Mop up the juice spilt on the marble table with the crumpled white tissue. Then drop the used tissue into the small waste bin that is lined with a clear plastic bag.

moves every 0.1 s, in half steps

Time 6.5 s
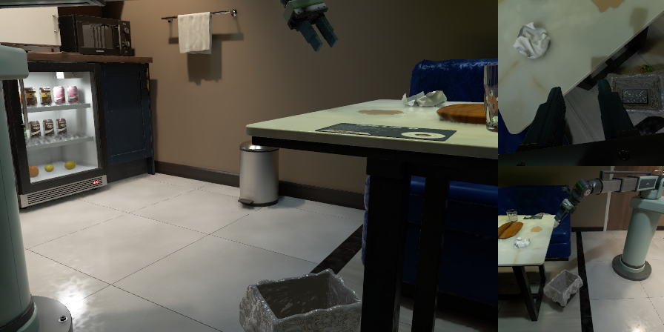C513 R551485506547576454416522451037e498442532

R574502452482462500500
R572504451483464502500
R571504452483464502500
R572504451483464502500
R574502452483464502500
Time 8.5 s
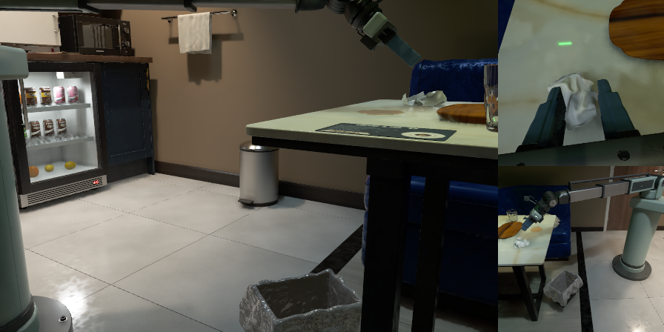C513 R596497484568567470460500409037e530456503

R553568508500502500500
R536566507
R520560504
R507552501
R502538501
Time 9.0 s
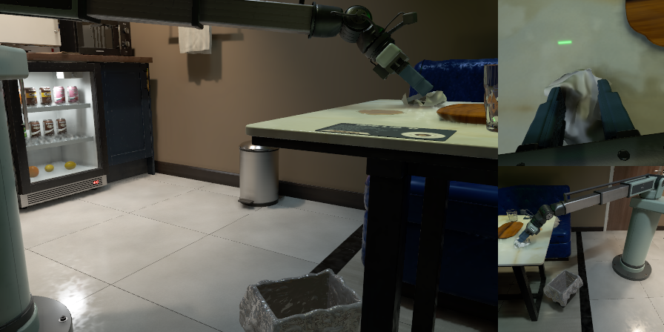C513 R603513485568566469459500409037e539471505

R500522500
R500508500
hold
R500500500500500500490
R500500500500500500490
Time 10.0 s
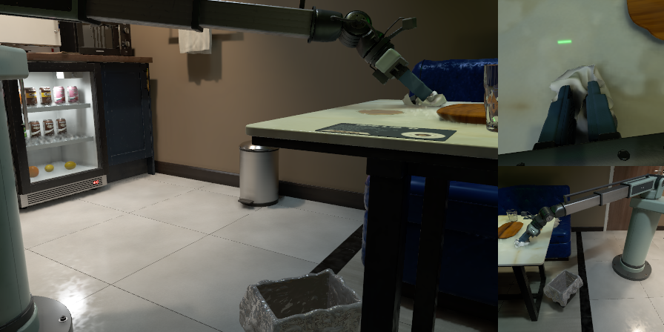C513 R603514485568567469459500409013e539473505

R500500500500500500491
R500500500500500500495
hold
hold
hold
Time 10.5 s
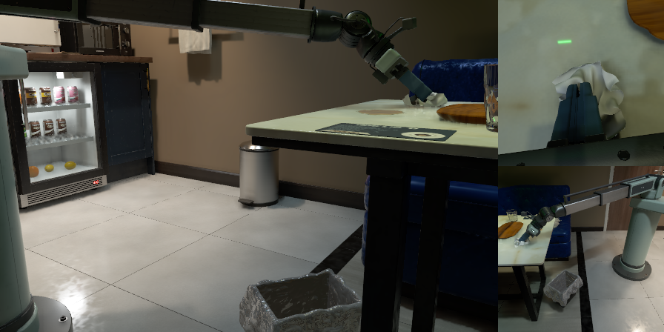C513 R603514485568567469459500409001e539473505

hold
hold
hold
hold
hold
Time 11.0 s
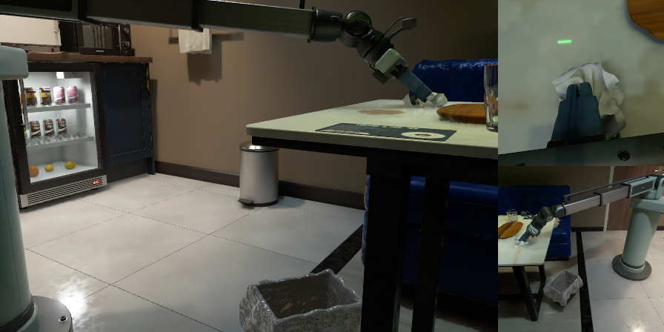C513 R603514485568567469459500409001e539473505

hold
hold
hold
hold
hold
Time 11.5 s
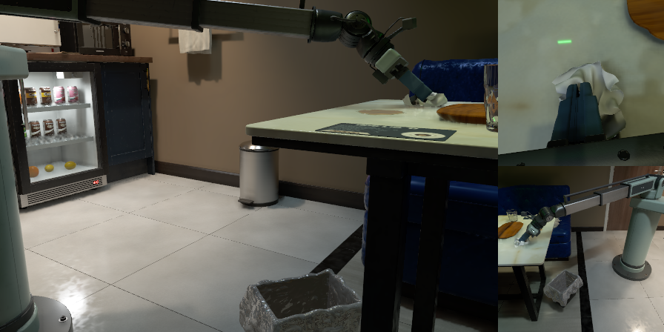C513 R603514485568567469459500409001e539473505

hold
hold
hold
hold
hold
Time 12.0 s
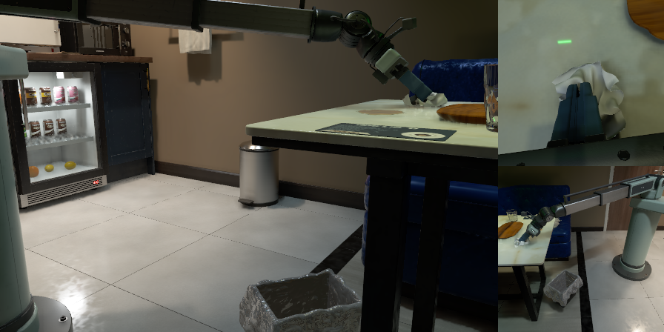C513 R603514485568567469459500409001e539473505

hold
hold
hold
hold
hold
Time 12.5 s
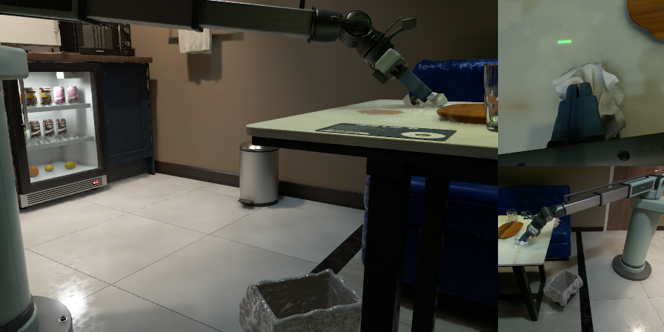C513 R603514485568567469459500409001e539473505

hold
hold
hold
hold
hold
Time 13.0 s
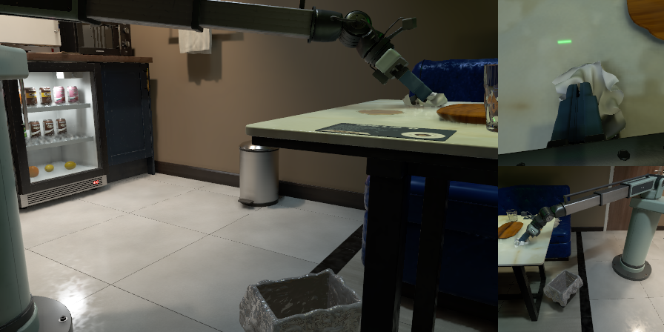C513 R603514485568567469459500409001e539473505

hold
hold
hold
hold
hold
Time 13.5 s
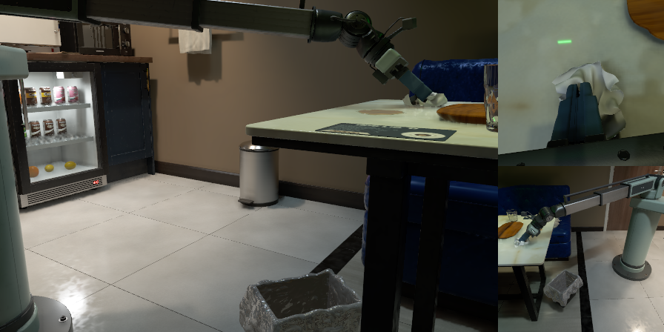C513 R603514485568567469459500409001e539473505

hold
hold
hold
hold
hold
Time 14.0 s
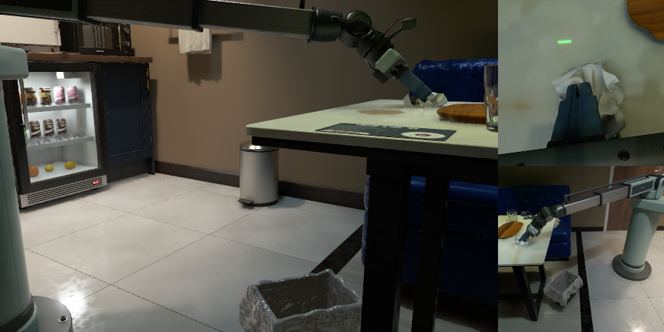C513 R603514485568567469459500409001e539473505

hold
hold
hold
hold
hold
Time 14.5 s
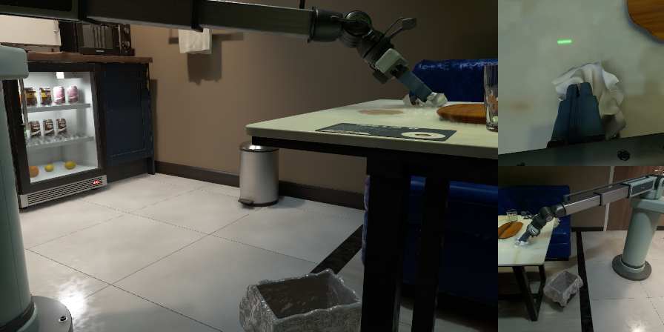C513 R603514485568567469459500409001e539473505

R498476499
R494452495
R479434478500502500500
R459440458500504503500
R440460437502506501500
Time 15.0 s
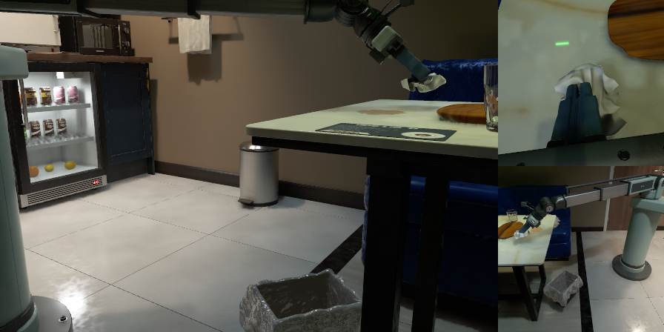C513 R597502480567567468457500410001e535463501

R426492426502508501500
R423510418500510503500
R423512421500510503500
R426514423500510503500
R428514427500508503500
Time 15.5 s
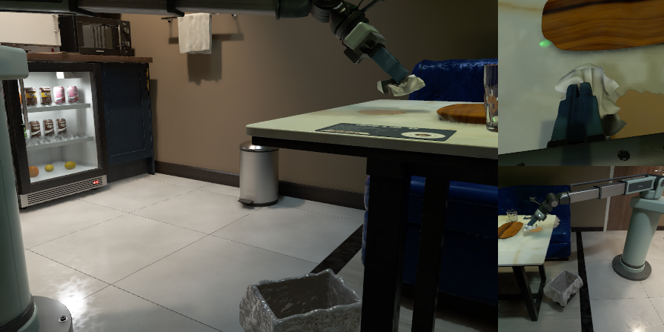C513 R577504459563569463450500414001e518462486

R445510441502506501500
R460506457502506501500
R481504479
hold
R500500500
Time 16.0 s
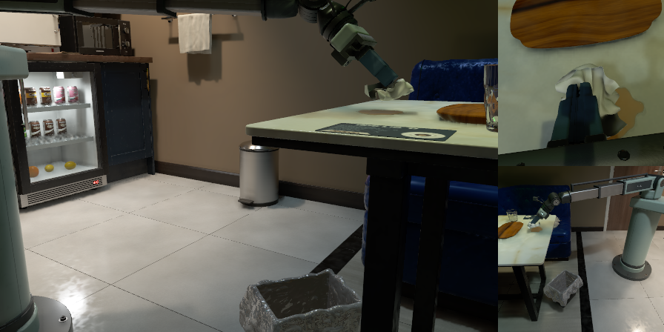C513 R570505452561569462447500415001e511463479

hold
hold
hold
hold
R487520494
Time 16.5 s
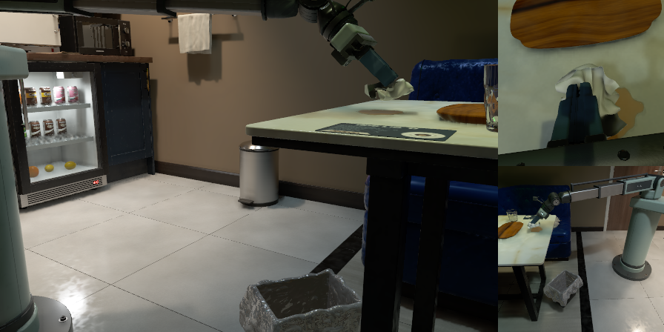C513 R570505452561569462447500415001e511463479

R476540488
R478548489
R488544495
R496530502
R499510504
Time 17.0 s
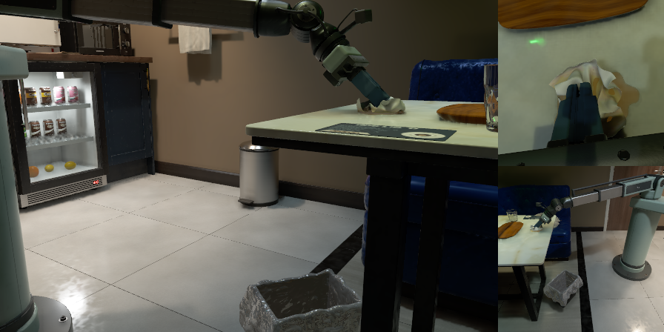C513 R566515451561569462447500415001e507472478

R496500505
R495500503
R492500504
R492500504
R490500500
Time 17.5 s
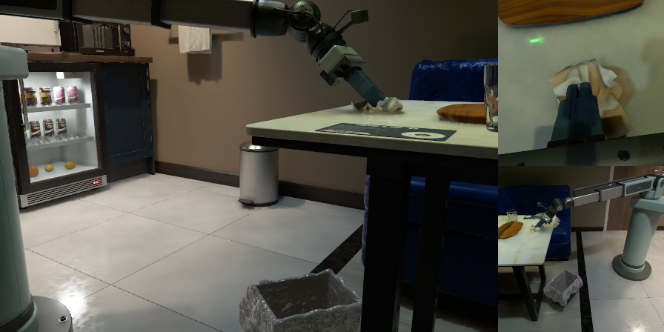C513 R565515452561569462447500415001e506472479

R491500495
R492500494
R494500492
R496500489
R499500486
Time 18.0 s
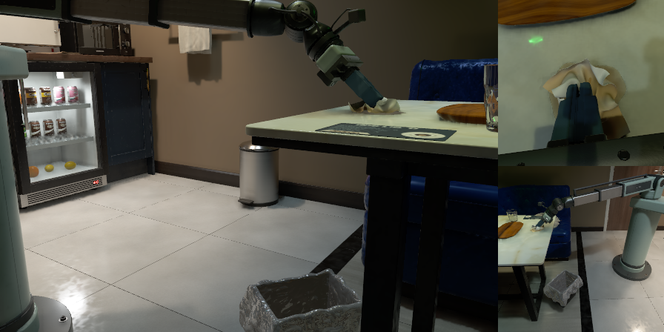C513 R563515449561569462447500415001e504472477

R503500487
R506500489
R510500490
R512500492
R515500494
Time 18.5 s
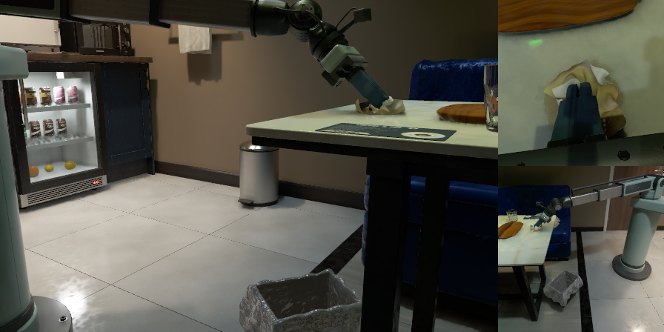C513 R565515447561569462447500415001e506472474

R516500500
R516500506
R515500510
R513500513
R507500516
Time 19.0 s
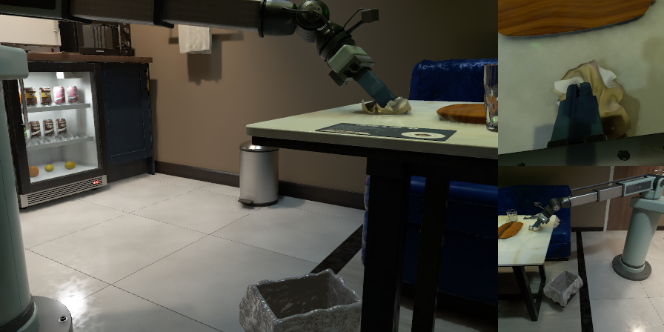C513 R569515449561569462447500415001e509472476

R502500517
R499500517
R494502516
R489502514
R485500511
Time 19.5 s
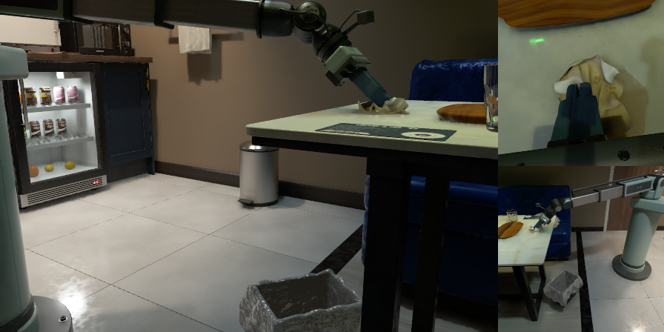C513 R568515452561569462447500415001e509472479

R484500507
R482500503
R483500499
R484500494
R485500490
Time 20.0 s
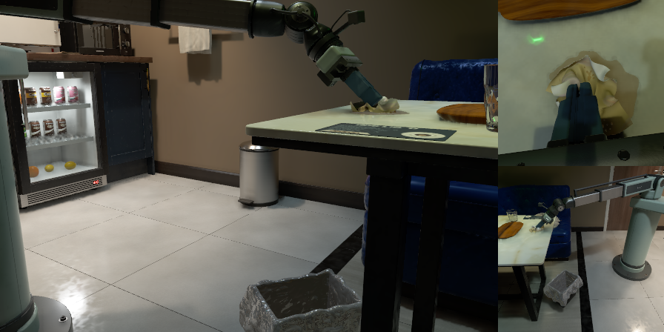C513 R563515453561569462447500415001e504472480

R487500484
R491500482
R497502482
R502500481
R507500482
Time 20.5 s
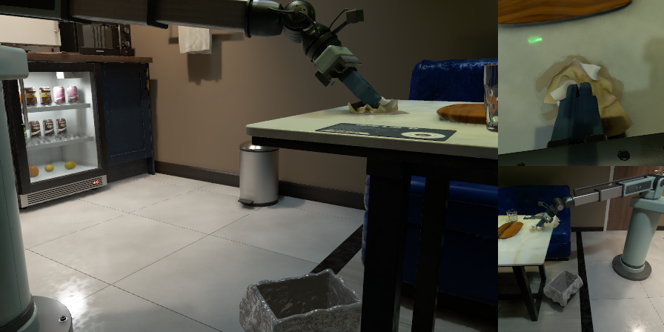C513 R562515448561569462447500415001e503472476

R511500483
R515500489
R518500491
R519500495
R520500501
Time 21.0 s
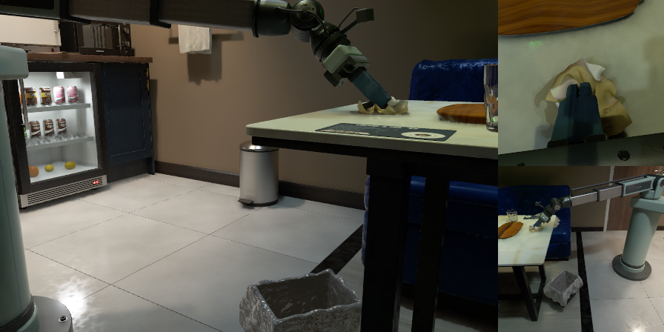C513 R566515446561569462447500415001e506472473

R518500507
R517500511
R513500516
R510500519
R503500521
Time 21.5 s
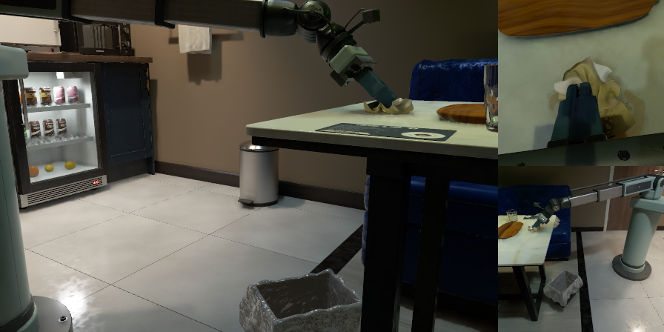C513 R570515449561569462447500415001e510472476

R499500520
R492500519
R489502517
R484502513
R481500510
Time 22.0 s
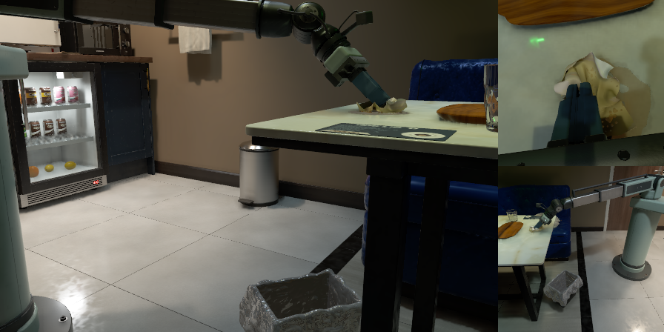C513 R567516454561569462447500415001e508473480

R478500505
R478500498
R481500492
R482500488
R486502483
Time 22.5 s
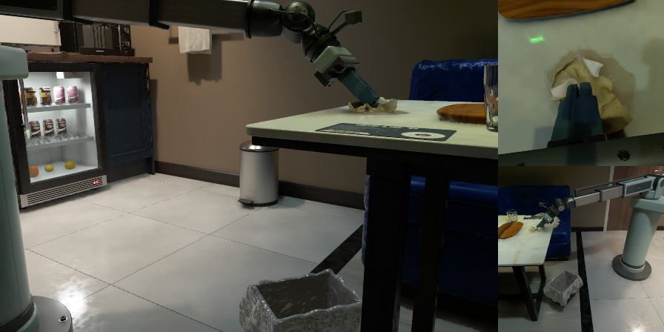C513 R562515452561569462447500415001e503472480

R491502480
R497500479
R502500478
R508500478
R514500480
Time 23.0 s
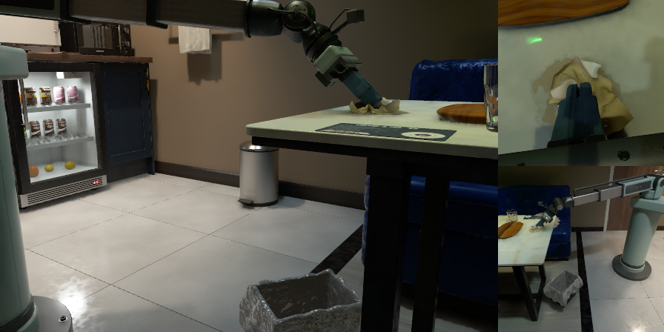C513 R562516447561569462447500415001e503472475

R517500486
R520500488
R522500495
R524500502
R522500508
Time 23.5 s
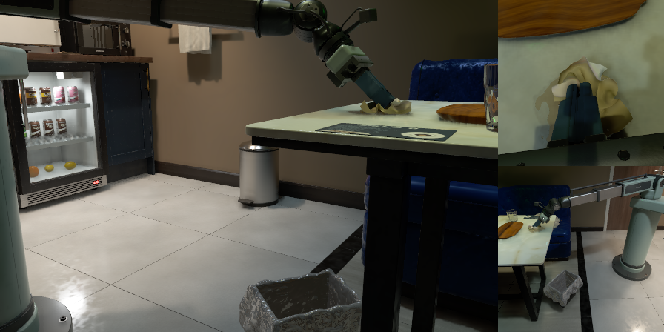C513 R568516445561569462447500415001e508472473

R520500514
R516500518
R512500523
R505500525
R498500527
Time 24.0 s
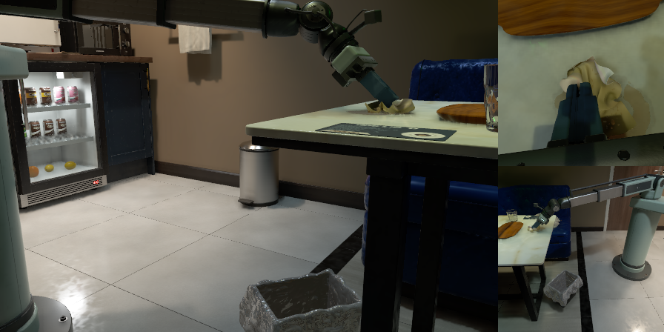C513 R571515451561569462447500415001e511472477

R491500524
R486500520
R480500517
R479502513
R484502507
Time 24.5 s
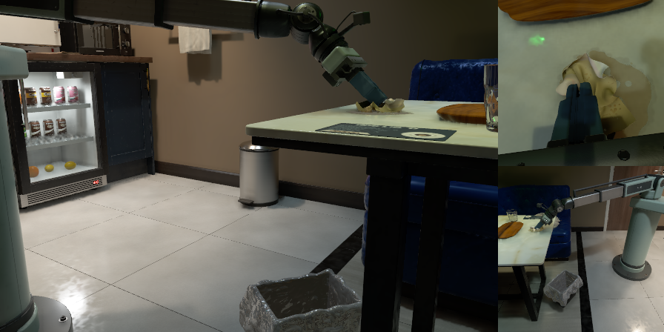C513 R566516455561569462447500415001e507472482

hold
R500500500
hold
hold
hold
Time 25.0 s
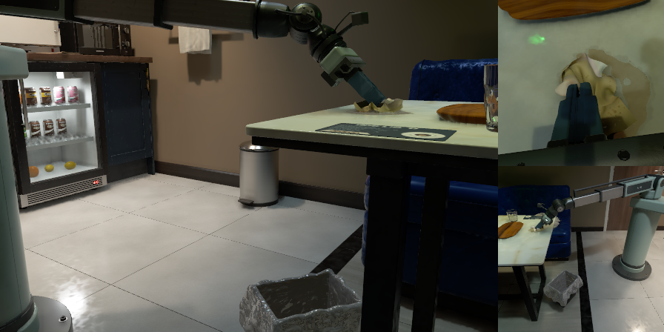C513 R566516455561569462447500415001e507472482

R488500498
R477500497
R474500491
R477500487
R482500478
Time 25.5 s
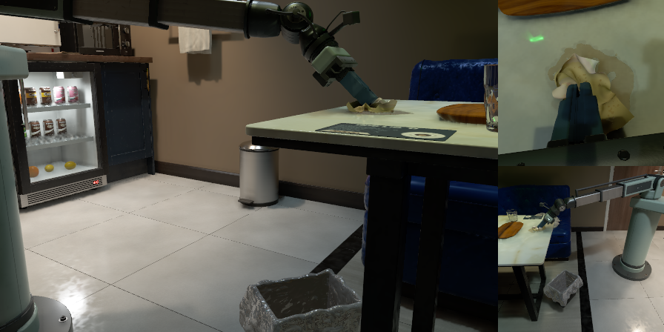C513 R561515453561569462447500415001e502472481

R486500473
R494502469
R501500470
R510500472
R518500476
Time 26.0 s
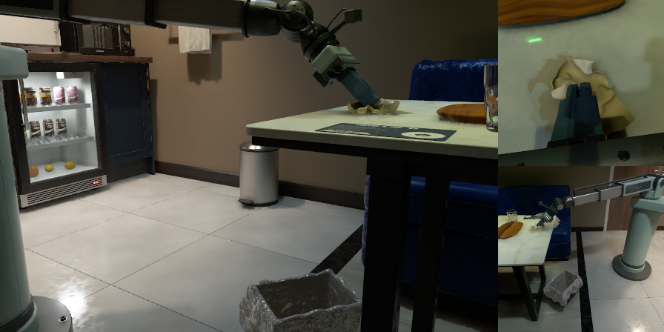C513 R560516446561569462447500415001e501472474

R522500482
R526500488
R531500494
R532500503
R528500510
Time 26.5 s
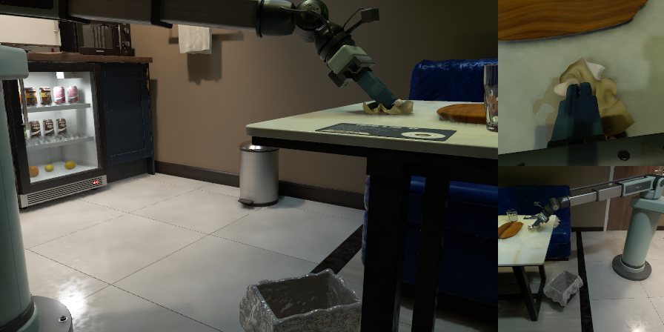C513 R568516444561569462447500415001e508473472

R523500516
R519500524
R513500529
R504500532
R497500532
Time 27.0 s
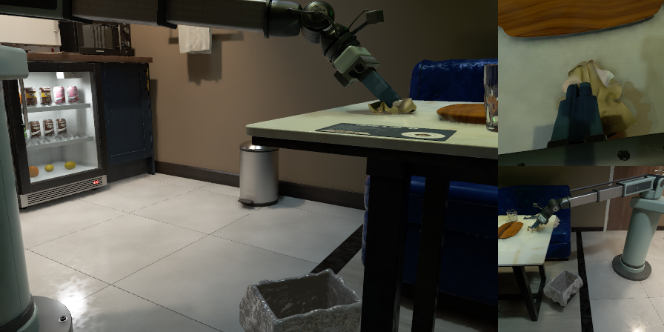C513 R572516450561569462447500415001e512473477

R490500528
R482500524
R476500519
R471500513
R471500504
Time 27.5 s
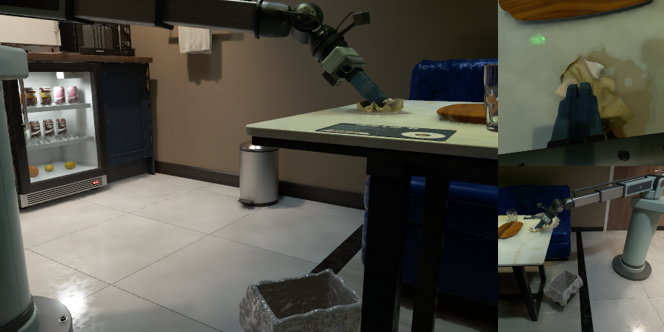C513 R566515456561569462447500415001e507472482

R471500497
R473502488
R476502482
R481500476
R486500473
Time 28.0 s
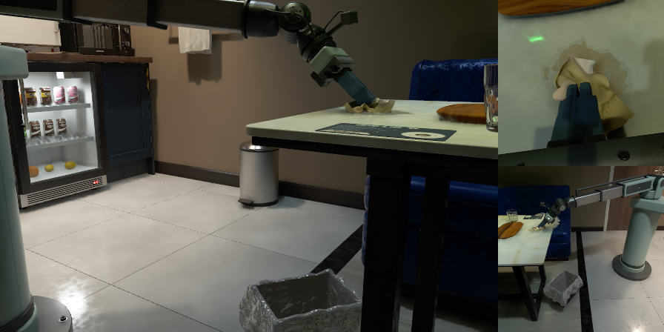C513 R560516452561569462447500415001e501472480

R494500469
R503500468
R513500472
R518500476
R524500481
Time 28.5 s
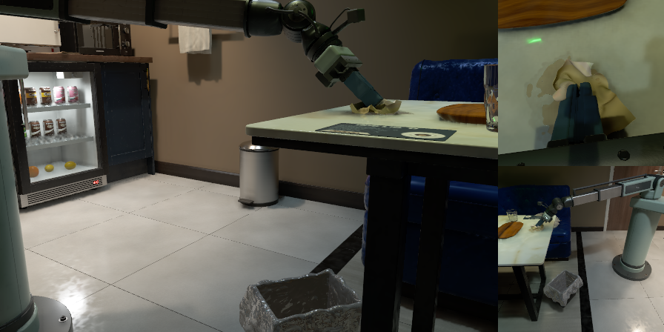C513 R562516445561569462447500415001e502472473

R527500486
R529500496
R529500503
R529500511
R524500518
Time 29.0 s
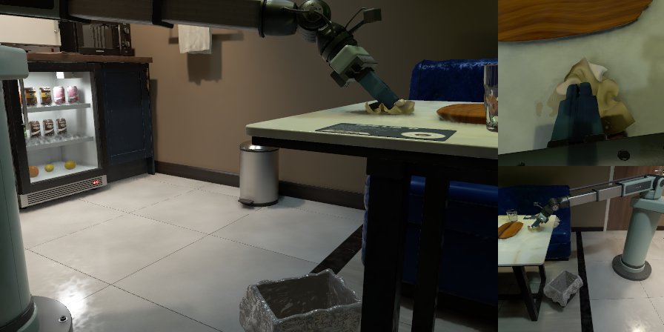C513 R569516445561569462447500415001e510473472

R519500524
R513500529
R506500531
R496500530
R488500527
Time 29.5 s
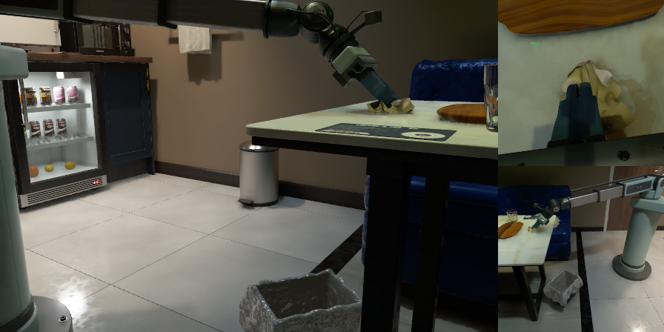C513 R571516452561569462447500415001e512473479

R482500524
R476500519
R473500514
R471500504
R471500497
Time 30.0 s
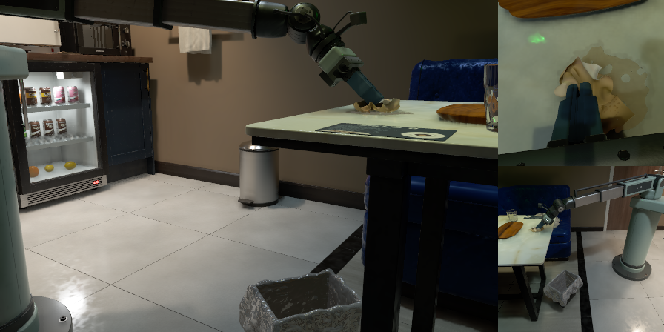C513 R564515456561569462447500415001e506472483

R472500487
R476502482
R481502476
R486500473
R494500469
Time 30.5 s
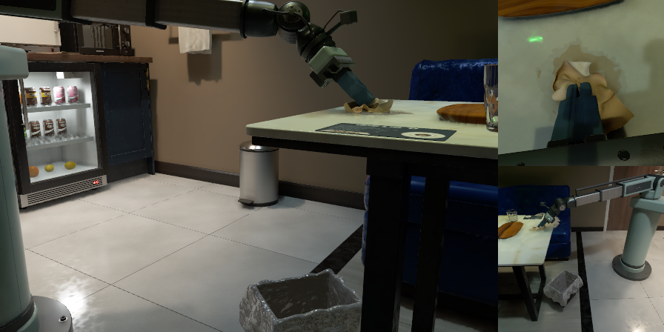C513 R559516450561569462447500415001e500472478

R504500470
R513500472
R518500476
R524500481
R527500486
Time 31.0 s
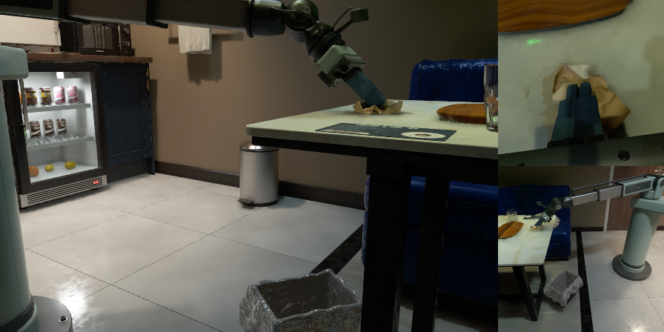C513 R563516444561569462447500415001e504472472

R529500496
R530500504
R529500511
R524500518
R518500522
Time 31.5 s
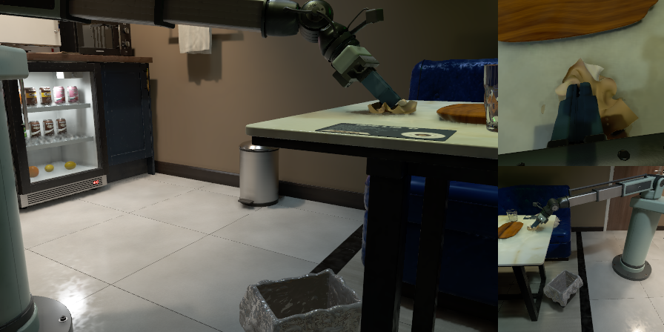C513 R570516446561569462447500415001e511473473

R511500527
R506500531
R497500532
R490500528
R482500524
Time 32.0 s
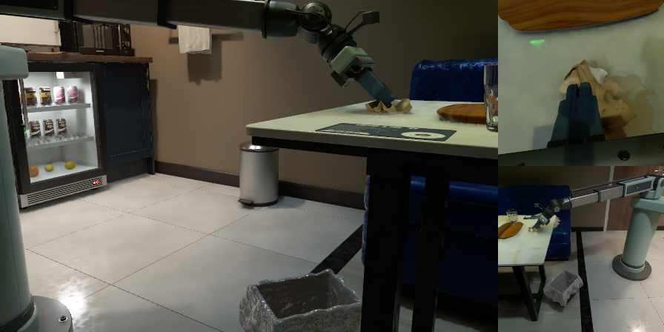C513 R570516454561569462447500415001e511473480

R476500519
R471500513
R471500504
R471500497
R472502490
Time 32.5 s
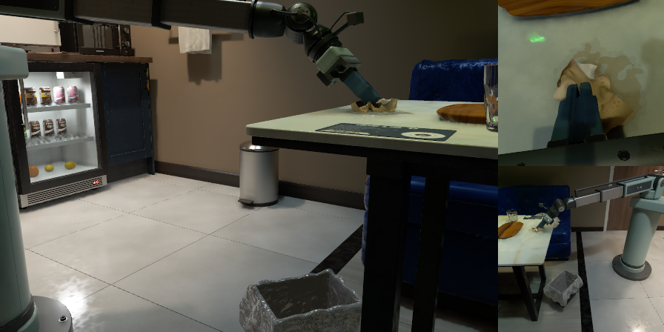C513 R563515455561569462447500415001e504472482

R476502482
R481500476
R487500471
R494500469
R501500470
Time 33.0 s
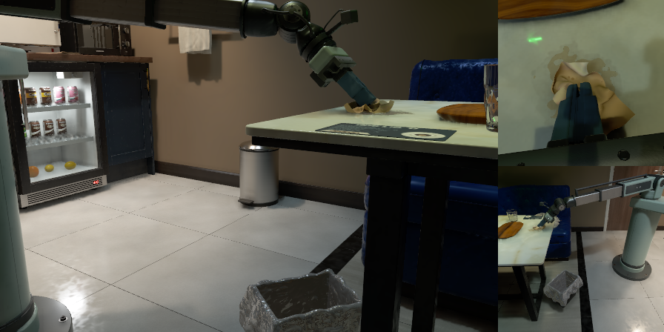C513 R559516449561569462447500415001e500472477

R504500483
hold
R500500500
hold
hold
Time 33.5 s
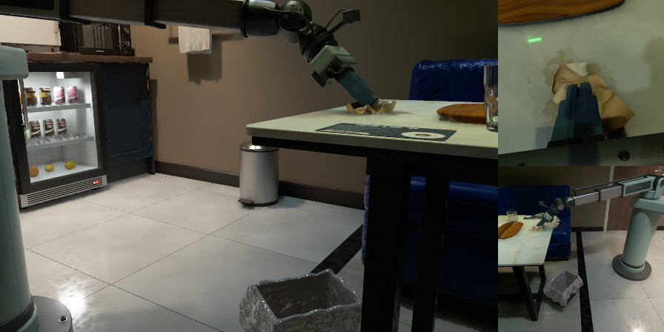C513 R560516447561569462447500415001e501472475

R506500492
R514500483
R524500481
R528500485
R529500493
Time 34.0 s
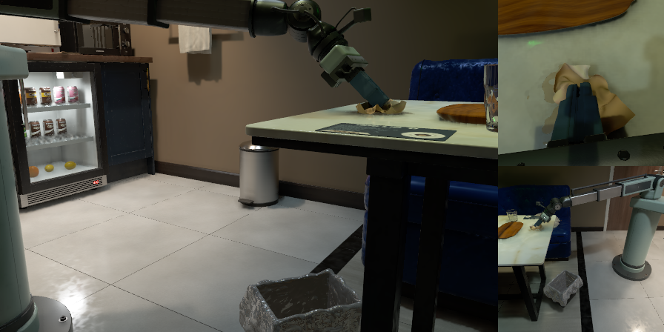C513 R565516444561569462447500415001e505472472

R530500501
R528500510
R526500516
R521500522
R514500527
